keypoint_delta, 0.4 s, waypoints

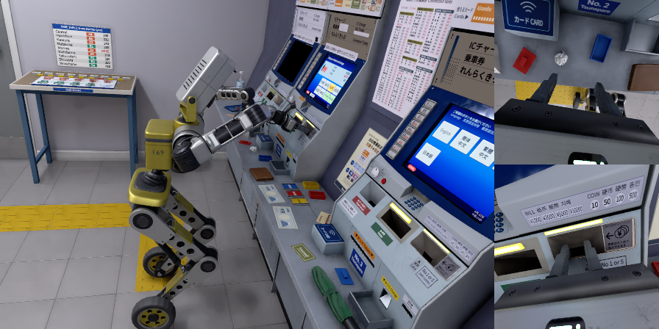R 349 551 1560, 90 38 21, 22 0 -98, 28. L 95 646 1696, 21 98 2, 12 0 -99, 70. Base. Camera 778, 5 44 89, 99 -11 0

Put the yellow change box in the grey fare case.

R468490472493518497493517496 L533517483497500514504500483 B500500500
